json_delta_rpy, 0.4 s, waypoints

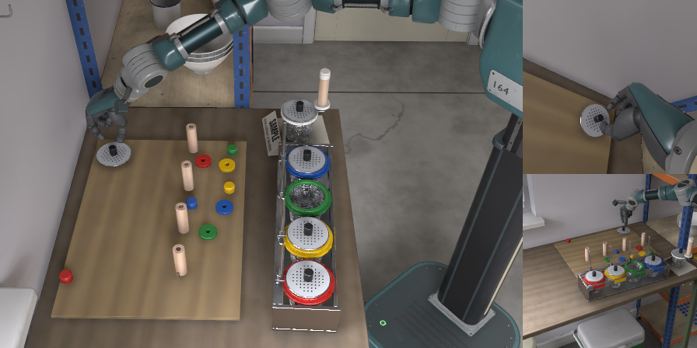R 626 -611 70, 0 2 -100, 64 -77 -1, 15, tips 15 26 124, 15 69 125, 7 43 74, -10 40 66, -21 39 59. Base. Camera 1025 392 1047, -44 -52 -73, -77 64 1

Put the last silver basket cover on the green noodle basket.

{"arm": {"position": {"x": -0.5, "y": -2.0, "z": -1.3}, "rotation": {"roll": -0.2, "pitch": 0.0, "yaw": 0.0}, "grip": 0.15, "thumb": {"thumb_x": 0.1, "thumb_y": -0.1, "thumb_z": 0.0}, "index": {"index_x": -0.1, "index_y": 0.0, "index_z": 0.0}, "middle": {"middle_x": 0.0, "middle_y": 0.0, "middle_z": 0.1}, "ring": {"ring_x": -0.1, "ring_y": 0.0, "ring_z": 0.1}, "little": {"little_x": -0.4, "little_y": -0.1, "little_z": -0.7}}}
